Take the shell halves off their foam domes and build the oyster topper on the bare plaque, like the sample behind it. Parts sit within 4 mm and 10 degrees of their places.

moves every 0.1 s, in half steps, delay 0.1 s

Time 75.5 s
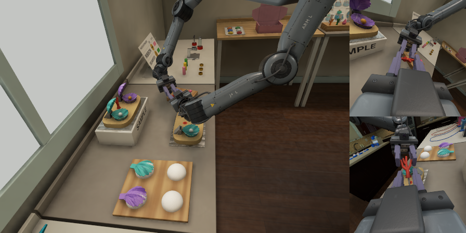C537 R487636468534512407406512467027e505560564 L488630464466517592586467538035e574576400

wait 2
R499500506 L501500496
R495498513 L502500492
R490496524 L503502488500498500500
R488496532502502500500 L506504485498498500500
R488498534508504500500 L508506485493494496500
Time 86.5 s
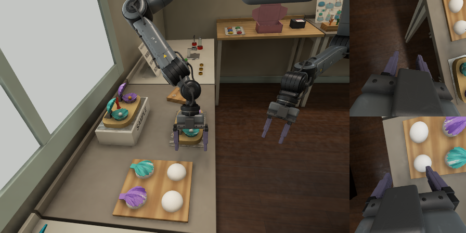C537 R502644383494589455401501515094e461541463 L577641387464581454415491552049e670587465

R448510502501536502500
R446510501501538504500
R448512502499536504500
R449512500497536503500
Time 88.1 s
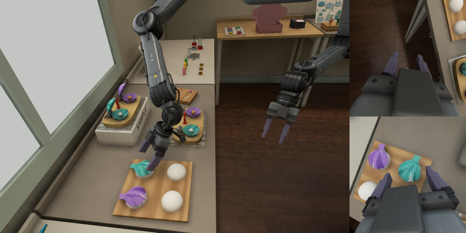C537 R458655383445580476463502593094e470553460 L578641387464581454415491552049e670588465

hold
hold
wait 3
R499506498
R495514497501500502500
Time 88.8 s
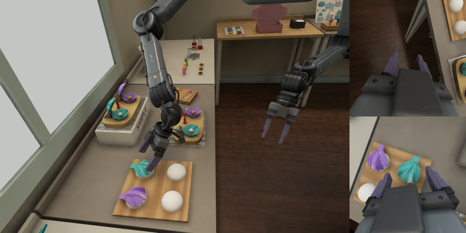C537 R458656383445580477463502593094e470553460 L577641387464581454415491552049e670588465

R493524496
R489530495
R488530497e514508483
R491528496500500500481
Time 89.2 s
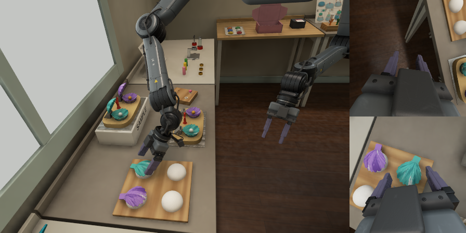C537 R456661382444580477463500593094e473555458 L578641387464581454415491552049e670588465

R493520496
R496512499
hold
hold
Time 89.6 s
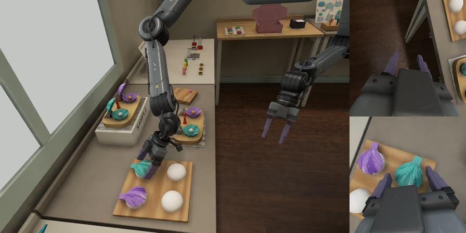C537 R455665382444580477463500593094e475557455 L578641387464581454415491552049e670588465

hold
hold
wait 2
R500494500
R502484500
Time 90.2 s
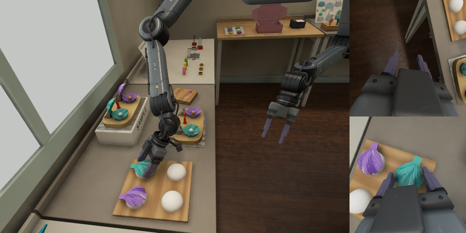C537 R455665382444580477463500593076e475557455 L577641387464581454415491552049e670588465

R501470502499500498500
R506460510497498495500
R519454523497498487500
R536454538495496478500
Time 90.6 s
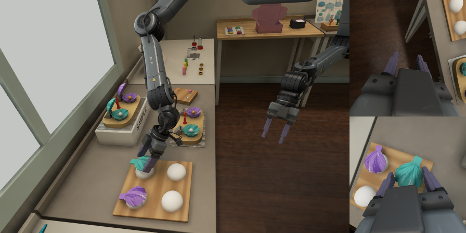C537 R456658383447581476462503592076e471553459 L577641387464581454415491552049e670588465

R548456549491496471500e450452562
R556460559490496467500e451444564
R560466564490494465500
R562474565493494463500
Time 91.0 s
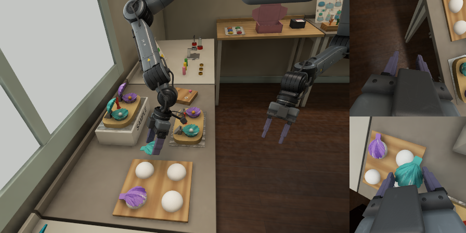C537 R467648395467589468461518591076e460543472 L577641387464581454415491552049e670588465

R563478563493496463500
R563482563493496463500
R562488565493494461500
R562492565493494461500
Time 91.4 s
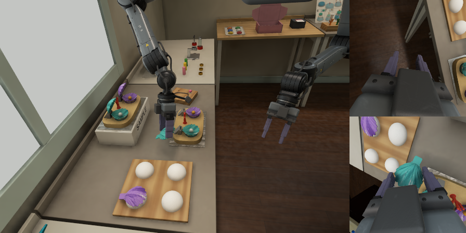C537 R481643409493593463465533588076e454532485 L577641387464581454415491552049e670588465

R562496565493494461500
R560502564495496462500
R557508561496496464500
R554510558496494468500
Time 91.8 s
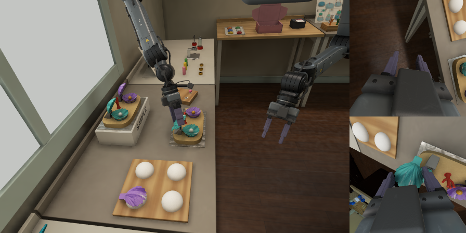C537 R494643424521589459474545585076e452524492 L577641387464581454415491552049e670588465

R541510543496496476500
R524510527498498485500
R512506511500498492500
hold
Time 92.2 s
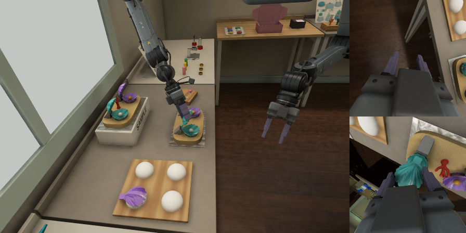C537 R502645432536583458479551583076e452524495 L577641387464581454415491552049e670588465

hold
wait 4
R498502500
R496504499500502500500
R494508501
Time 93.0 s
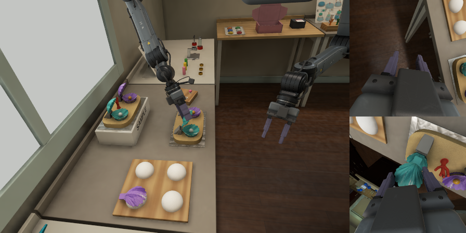C537 R502645432537583458479551583076e452524495 L577641387464581454415491552049e670588465

R489514501500502500500
R487518501
R489518501
R489516501
